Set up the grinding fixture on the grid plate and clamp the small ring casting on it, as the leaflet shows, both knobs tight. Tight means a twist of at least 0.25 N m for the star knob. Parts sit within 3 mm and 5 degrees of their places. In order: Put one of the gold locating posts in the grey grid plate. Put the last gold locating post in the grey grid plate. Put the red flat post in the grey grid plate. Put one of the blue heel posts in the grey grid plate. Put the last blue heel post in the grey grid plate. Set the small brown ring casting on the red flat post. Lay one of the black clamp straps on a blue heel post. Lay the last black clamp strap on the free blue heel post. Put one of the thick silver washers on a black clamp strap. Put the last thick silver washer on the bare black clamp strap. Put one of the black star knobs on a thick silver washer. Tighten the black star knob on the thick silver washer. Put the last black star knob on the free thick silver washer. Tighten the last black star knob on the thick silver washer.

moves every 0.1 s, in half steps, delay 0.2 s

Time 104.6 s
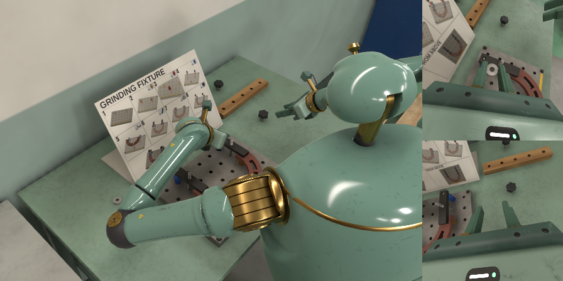C544 R565704499444568547565500576040e663646484 L518709475541564565585500447023e459699384

L511500502
hold
hold
L500498500
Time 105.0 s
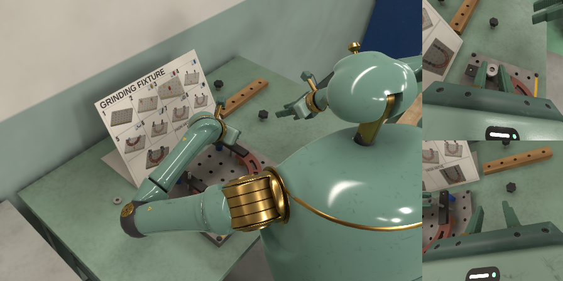C544 R565704499444568547565501576040e663646484 L524710477543565563582500443023e462701387

L500504500
L500516500500500502500
L500522498
L500520498
L500512500
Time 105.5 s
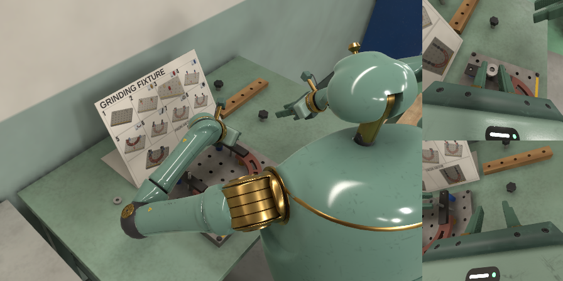C544 R565704499444568547565501576040e663646483 L524713478543565563582500443023e462702387

hold
hold
hold
L500508500
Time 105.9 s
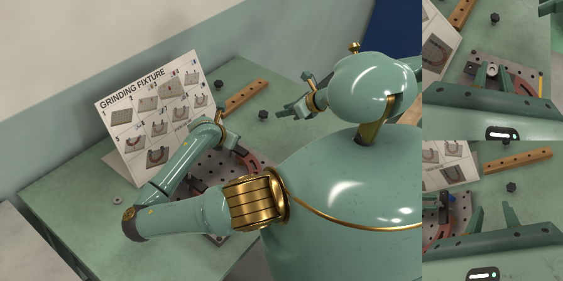C544 R565704499444568547565501576040e663646483 L524715478543565563583500444023e463703386

L500518500
L500522500
L500518498
L502514500
L502508500
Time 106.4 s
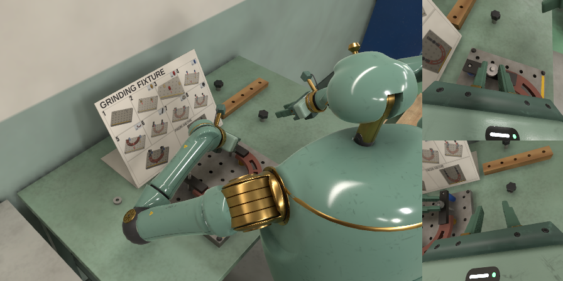C544 R565704499444568547565501576040e663646483 L524719478543565563582500443023e463704384

L500506500
hold
hold
L500506500498500500515
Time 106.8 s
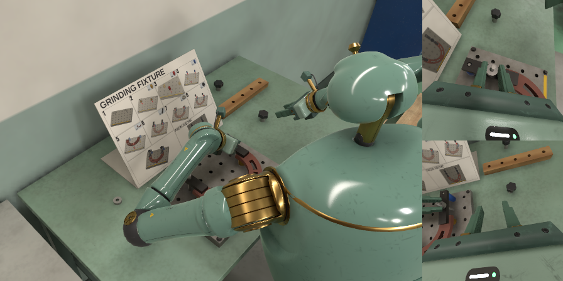C544 R565704499444568547565501576040e663646483 L524719478543565563582501443023e464705384

hold
hold
hold
hold
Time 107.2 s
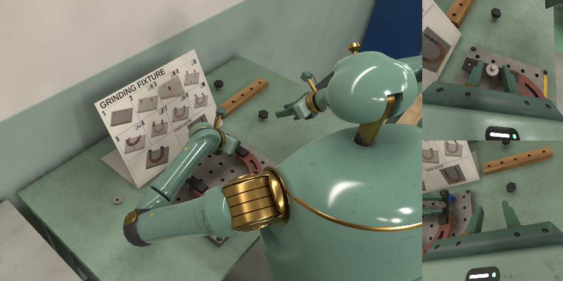C544 R565704499444568547565501576040e663646484 L524720478543565563583500443038e464705384

hold
L500470498
L500440500
L500438502
L503454505e495484526
L505458513e500488533
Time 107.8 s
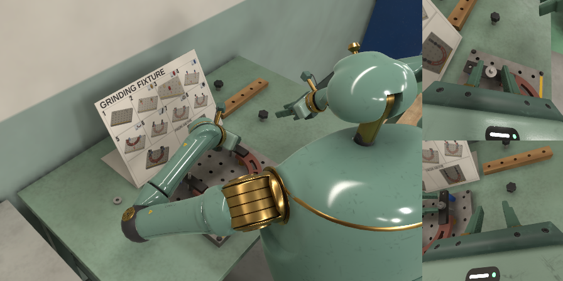C544 R565704499444568547565501576040e663646484 L524712478543565563583500444038e461700388

L506458519e504486538
L504478522
L504500518
hold
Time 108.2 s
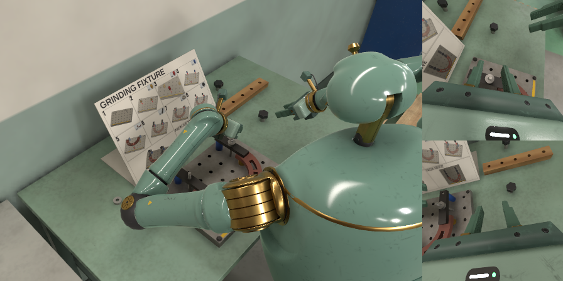C544 R565704499444568547565501576040e663646484 L525703481543565563583500444038e462698394

L500502502
hold
hold
hold
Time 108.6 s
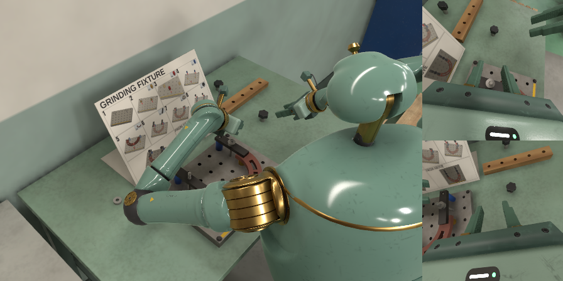C544 R565704499444568547565501576040e663646484 L525704483543565563582500443038e463699395

B500498504
B501494513
B502489523
B503484532
B504479541
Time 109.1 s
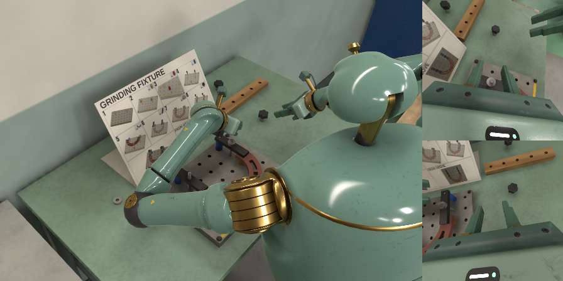C544 R562704499443568545562500578040e662646487 L523704482540565564585500447038e464699392

B505475549
B506472557
B507469564
B508466569
